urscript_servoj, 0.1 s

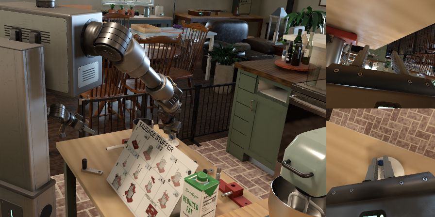R joints 47 18 -69 42 -24 -30 -98, 686 -257 38, 51 -2 -86, -3 -100 0, 14. L joints 40 28 -122 101 55 -50 51, 425 103 86, 73 -31 -61, 38 92 -1, 56. Torso joints 928. Base. Camera -921 -875 852, 86 37 -36, 42 -91 7
servoj([0.8148, 0.3138, -1.2057, 0.7374, -0.4211, -0.5187, -1.7108]) # right
rq_move(222) # right
servoj([0.6915, 0.4847, -2.1358, 1.7553, 0.9606, -0.8718, 0.8939]) # left
rq_move(126) # left
set_torso([0.928])
set_base([0.000, 0.000, 0.0000])

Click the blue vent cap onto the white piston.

servoj([0.8148, 0.2860, -1.2123, 0.6674, -0.4099, -0.4794, -1.7288]) # right
rq_move(254) # right
servoj([0.6957, 0.4845, -2.1327, 1.7532, 0.9466, -0.8743, 0.9051]) # left
set_base([0.000, 0.000, -0.0002])
